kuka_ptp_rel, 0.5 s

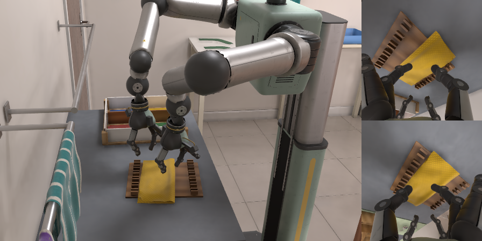R joints 101 7 -124 94 -50 13 -36, 482 17 105, -8 12 -99, -83 -56 0, 39, tips 0 -29 145, 23 103 129, 0 28 147, -23 102 130. L joints 95 37 -119 126 -60 -15 27, 403 134 103, 7 -11 -99, 83 56 0, 40, tips 0 30 145, 23 -102 130, 0 -28 146, -23 -102 129. Torso joints 799. Base. Camera 552 1204 800, -15 -89 -44, -99 15 3

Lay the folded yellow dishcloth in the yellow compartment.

R: PTP_REL {A1 -0.60, A2 -3.74, A3 -2.22, A4 -4.82, A5 1.95, A6 4.26, A7 -11.94}
R: GRIP(39.7)
L: PTP_REL {A1 -1.98, A2 -2.99, A3 -0.11, A4 0.82, A5 -0.47, A6 -4.82, A7 15.11}
L: GRIP(40.2)
